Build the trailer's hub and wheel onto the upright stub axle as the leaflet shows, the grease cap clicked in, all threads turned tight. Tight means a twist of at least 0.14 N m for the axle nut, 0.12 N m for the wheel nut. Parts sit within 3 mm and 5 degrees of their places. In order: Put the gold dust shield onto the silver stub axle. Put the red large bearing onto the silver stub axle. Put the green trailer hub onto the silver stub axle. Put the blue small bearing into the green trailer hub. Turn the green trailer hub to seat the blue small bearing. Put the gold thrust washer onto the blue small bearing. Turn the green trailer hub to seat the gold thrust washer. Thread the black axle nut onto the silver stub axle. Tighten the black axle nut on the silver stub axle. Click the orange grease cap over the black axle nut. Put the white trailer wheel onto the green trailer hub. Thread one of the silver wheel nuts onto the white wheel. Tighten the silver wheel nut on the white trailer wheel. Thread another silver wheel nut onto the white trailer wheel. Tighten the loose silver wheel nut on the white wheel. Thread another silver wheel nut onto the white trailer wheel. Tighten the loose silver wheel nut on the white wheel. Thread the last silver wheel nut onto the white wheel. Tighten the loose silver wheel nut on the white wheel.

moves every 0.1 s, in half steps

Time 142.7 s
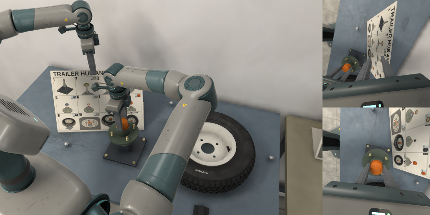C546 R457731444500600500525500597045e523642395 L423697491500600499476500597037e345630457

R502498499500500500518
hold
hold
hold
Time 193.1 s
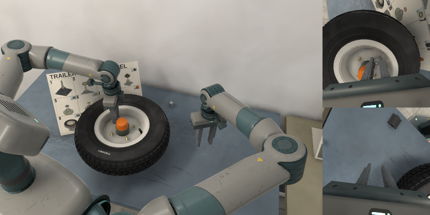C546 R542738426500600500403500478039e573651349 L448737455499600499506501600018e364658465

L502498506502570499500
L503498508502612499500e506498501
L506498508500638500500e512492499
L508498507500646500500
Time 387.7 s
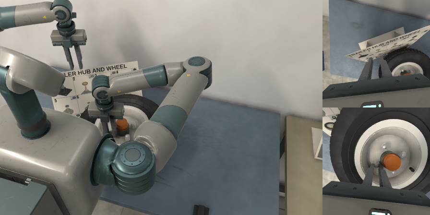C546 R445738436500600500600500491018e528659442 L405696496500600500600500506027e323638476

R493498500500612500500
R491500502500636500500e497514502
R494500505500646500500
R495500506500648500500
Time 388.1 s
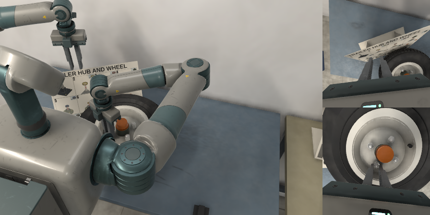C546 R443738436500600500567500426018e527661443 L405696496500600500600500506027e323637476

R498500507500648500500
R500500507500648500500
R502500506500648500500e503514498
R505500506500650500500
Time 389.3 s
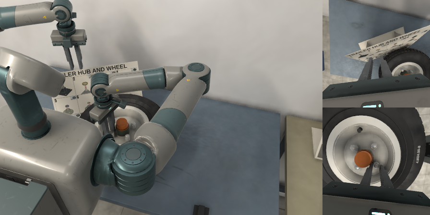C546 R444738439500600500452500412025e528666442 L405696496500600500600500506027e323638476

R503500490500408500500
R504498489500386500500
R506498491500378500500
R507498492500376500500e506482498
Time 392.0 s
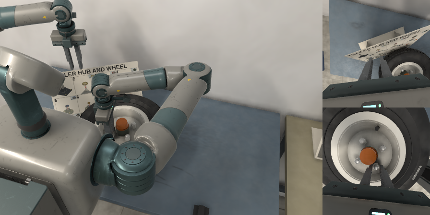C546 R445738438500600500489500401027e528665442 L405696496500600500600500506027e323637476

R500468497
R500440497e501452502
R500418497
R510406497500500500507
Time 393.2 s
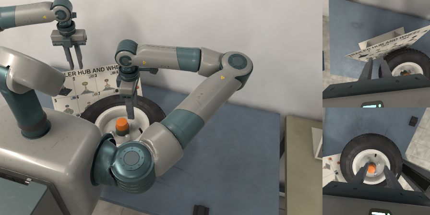C546 R473701437500600500489500401067e553642423 L405696496500600500600500506027e323637476

R633454491
R621466492500500500503
R600480493
R566492495
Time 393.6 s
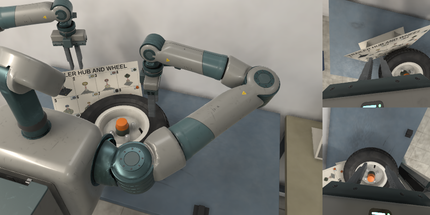C546 R492696436499600500489500401070e568642405 L405696496500600500600500506027e323637476

R536498498
hold
hold
hold
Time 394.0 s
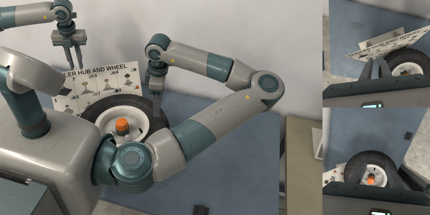C546 R495696436500600500489500401070e571643401 L405696496500600500600500506027e323637476

hold
hold
hold
hold
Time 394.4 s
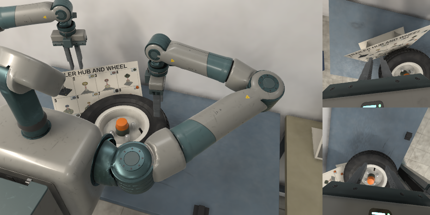C546 R495696436500600500489500401070e571643402 L405696496500600500600500506027e323637476

hold
hold
hold
hold
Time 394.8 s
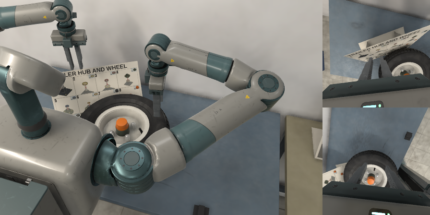C546 R495696436500600500489500401070e571643402 L405696496500600500600500506027e323637476

done
